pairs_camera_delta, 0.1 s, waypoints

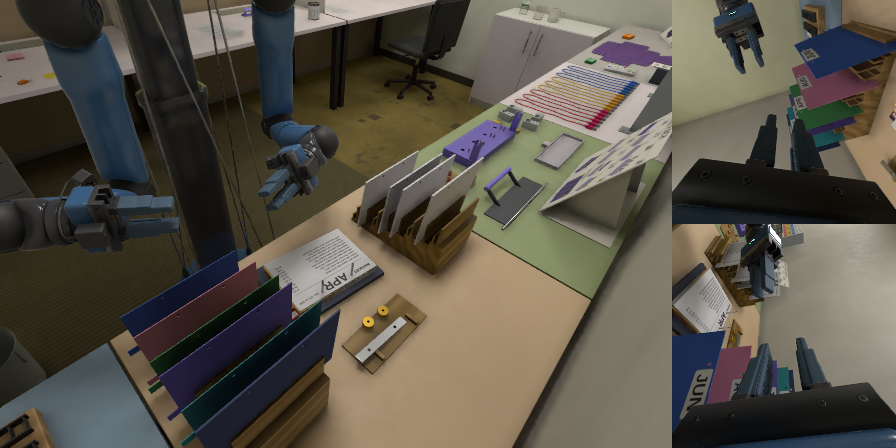R -265 -14 562, 97 -8 23, 10 -74 -66, 32. L -123 -49 675, -41 63 -66, 39 78 49, 21. Base. Camera 656, 5 -73 -68

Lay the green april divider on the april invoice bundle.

R: position x=-22 y=+1 z=-4 rotation rx=+1.3 ry=+3.0 rz=-0.9 | L: position x=-12 y=+35 z=-37 rotation rx=-4.9 ry=+10.8 rz=-4.2 | base forward=+0 left=+0 turn_left=+0.0
